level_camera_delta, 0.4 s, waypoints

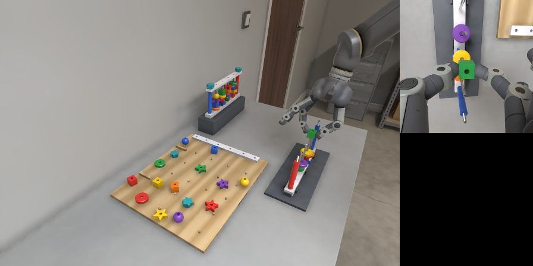R 379 431 733, -23 97 -9, -80 -13 58, 19, tips 0 -22 176, 30 96 176, 0 20 178, -30 95 176. Base. Camera 595, 0 52 85, 100 -1 0

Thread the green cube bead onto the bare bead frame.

R500516500500500500485t500510497i500500500m500486495r500501500 B500500500
